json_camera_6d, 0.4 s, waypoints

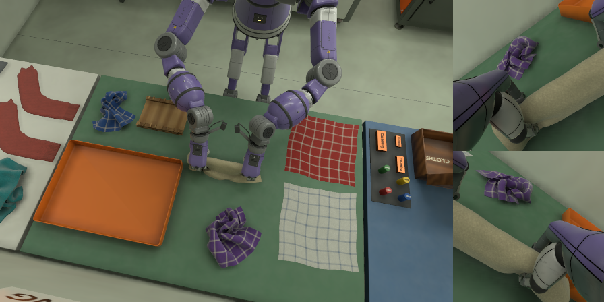R -89 56 998, 2 38 93, -18 91 -37, 4, tips 14 29 123, 21 51 126, 5 43 124, -12 45 121. L 74 86 989, -5 36 93, 18 -91 36, 4, tips 14 -27 123, 21 -48 125, 4 -43 123, -12 -47 121. Base. Camera 971, 2 -38 -93
{"right": {"position": [-0.089, 0.056, 0.998], "rotation": [0.983, 0.159, -0.087, -0.180, 0.913, -0.367], "gripper": 0.004, "thumb": [0.014, 0.029, 0.123], "index": [0.021, 0.051, 0.126], "middle": [0.005, 0.043, 0.124], "ring": [-0.012, 0.045, 0.121]}, "left": {"position": [0.074, 0.086, 0.989], "rotation": [-0.982, -0.190, 0.021, 0.185, -0.913, 0.364], "gripper": 0.004, "thumb": [0.014, -0.027, 0.123], "index": [0.021, -0.048, 0.125], "middle": [0.004, -0.043, 0.123], "ring": [-0.012, -0.047, 0.121]}, "base": [0.000, 0.000, 0.000]}

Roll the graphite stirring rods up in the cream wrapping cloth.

{"right": {"position": [-0.086, 0.048, 1.005], "rotation": [0.983, 0.164, -0.086, -0.185, 0.909, -0.374], "gripper": 0.000, "thumb": [0.017, 0.045, 0.120], "index": [0.020, 0.038, 0.121], "middle": [0.005, 0.042, 0.123], "ring": [-0.012, 0.045, 0.120]}, "left": {"position": [0.075, 0.078, 0.996], "rotation": [-0.981, -0.191, 0.023, 0.187, -0.914, 0.360], "gripper": 0.000, "thumb": [0.017, -0.043, 0.119], "index": [0.020, -0.038, 0.121], "middle": [0.004, -0.041, 0.122], "ring": [-0.012, -0.047, 0.121]}, "base": [0.000, 0.000, 0.000]}
